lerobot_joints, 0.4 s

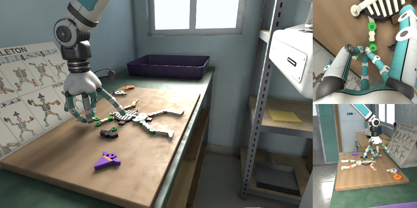R joints -8 54 83 0 43 -89, 669 92 54, 0 0 -100, -13 99 0, 11, tips 0 -14 147, 102 -33 138, 8 11 147, -8 11 147, -103 -33 137. Torso joints 713. Base. Camera 270 527 325, 33 -86 -39, -94 -35 -4
{"j1.pos": -8.5, "j2.pos": 54.1, "j3.pos": 82.7, "j4.pos": 0.0, "j5.pos": 43.0, "j6.pos": -89.0, "grip.pos": 7, "thumb_x.pos": 0.0, "thumb_y.pos": -13.7, "thumb_z.pos": 146.9, "index_x.pos": 102.2, "index_y.pos": -33.1, "index_z.pos": 137.5, "middle_x.pos": 8.1, "middle_y.pos": 11.4, "middle_z.pos": 146.6, "ring_x.pos": -7.6, "ring_y.pos": 11.1, "ring_z.pos": 147.1, "little_x.pos": -102.8, "little_y.pos": -33.1, "little_z.pos": 137.4, "t1.pos": 712.5, "forward.pos": 0.0, "left.pos": 0.0, "turn_left.pos": 0.0}

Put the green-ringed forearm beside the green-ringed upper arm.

{"j1.pos": -8.4, "j2.pos": 54.9, "j3.pos": 82.2, "j4.pos": -0.1, "j5.pos": 42.8, "j6.pos": -89.4, "grip.pos": 0, "thumb_x.pos": 0.0, "thumb_y.pos": -8.9, "thumb_z.pos": 145.0, "index_x.pos": 102.2, "index_y.pos": -33.1, "index_z.pos": 137.5, "middle_x.pos": 6.7, "middle_y.pos": 8.8, "middle_z.pos": 144.9, "ring_x.pos": -5.7, "ring_y.pos": 7.2, "ring_z.pos": 144.6, "little_x.pos": -101.5, "little_y.pos": -33.1, "little_z.pos": 137.8, "t1.pos": 712.5, "forward.pos": 0.0, "left.pos": 0.0, "turn_left.pos": 0.0}
